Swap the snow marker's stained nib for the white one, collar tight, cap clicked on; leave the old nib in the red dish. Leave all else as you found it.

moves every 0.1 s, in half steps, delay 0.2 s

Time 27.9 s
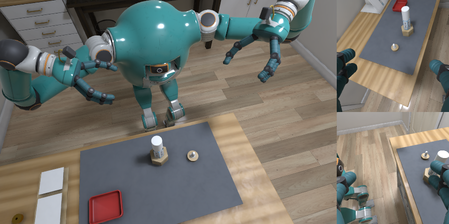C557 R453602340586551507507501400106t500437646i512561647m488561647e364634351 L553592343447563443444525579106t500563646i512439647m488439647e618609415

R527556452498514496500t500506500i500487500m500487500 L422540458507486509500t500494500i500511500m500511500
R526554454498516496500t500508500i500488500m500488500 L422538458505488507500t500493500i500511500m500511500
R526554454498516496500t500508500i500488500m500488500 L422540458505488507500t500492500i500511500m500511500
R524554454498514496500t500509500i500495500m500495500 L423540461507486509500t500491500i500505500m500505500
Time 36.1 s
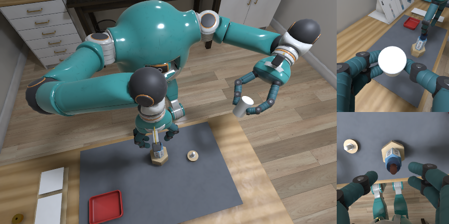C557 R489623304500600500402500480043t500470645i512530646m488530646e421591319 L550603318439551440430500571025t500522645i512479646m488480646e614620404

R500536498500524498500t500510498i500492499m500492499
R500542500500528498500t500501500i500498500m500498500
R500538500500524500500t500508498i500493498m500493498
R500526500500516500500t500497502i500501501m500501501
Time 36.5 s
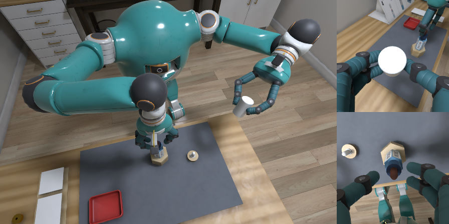C557 R489626303500600500401500488038t500472645i512527646m488527646e419590319 L550603318439551440430500571025t500522645i512479646m488480646e614620404

R500514500500508500500
Ri500503501m500503501
hold
hold
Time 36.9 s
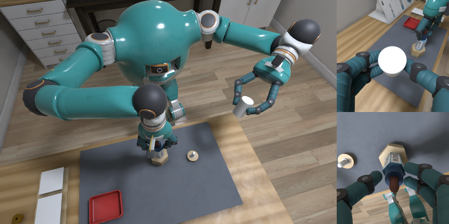C557 R489634303500600500400500504030t500476645i512523646m488523646e418593318 L550603318439551440430500571025t500522645i512479646m488480646e614620404

Rt500510500i500491500m500491500
Rt500513499i500488500m500488500
Rt500509499i500492500m500492500
Rt500507497i500495498m500495498
Rt500514493i500491496m500489495
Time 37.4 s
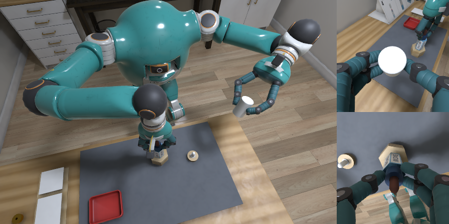C557 R489634303500600500400500504021t500481646i512519647m488519647e418593318 L550603318439551440430500571025t500522645i512479646m488480646e614620404

Rt500522489i500486493m500483492
R500500500500476500500t500515493i500491496m500487495
R500500502500434500500t500515494i500490497m500485495
R500498502500404500500i500491497
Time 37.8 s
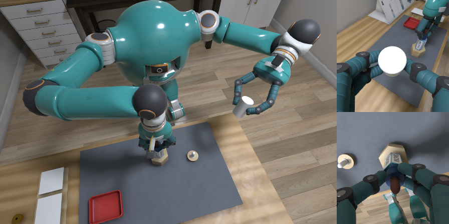C557 R489634303500600500400500504015t500484644i512515645m488518646e418593318 L550603318439551440430500571025t500522645i512479646m488480646e614620404

R500498502500394500500t500516494
R498500502500392500500t500518492i500489496m500483494e496506500
R498500502500394500500t500521490i500487495m500481493e498486504
R496500502500394500500t500523489i500485494m500480492
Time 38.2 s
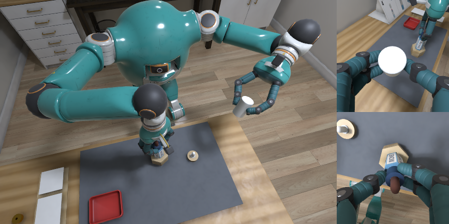C557 R489634304500600500424500436015t500484645i512514645m488518646e418595318 L550603318439551440430500571025t500522645i512479646m488480646e614620404

R496500502500394500500
R496500500500394500500t500522489i500486494e498502500
R496500500500394500500
R496498500498392500500e494492503
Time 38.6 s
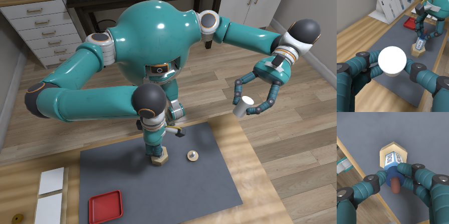C557 R489634304500600501494501400014t500484645i512514645m488518646e418595318 L550603318439551440430500571025t500522645i512479646m488480646e614620404

R496500498498394502500
R496500496500394502500
R498500496500394500500e502504498
R498500496500418500500
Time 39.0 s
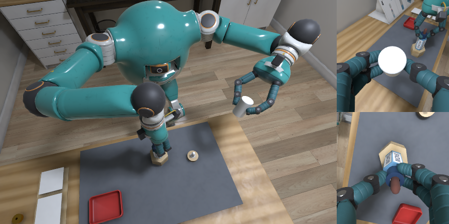C557 R488634304500600500568500427014t500484645i512514645m488518646e417594318 L550603318439551440430500571025t500522645i512479646m488480646e614620404

R498500496500460500500
hold
hold
R500500500500500500500
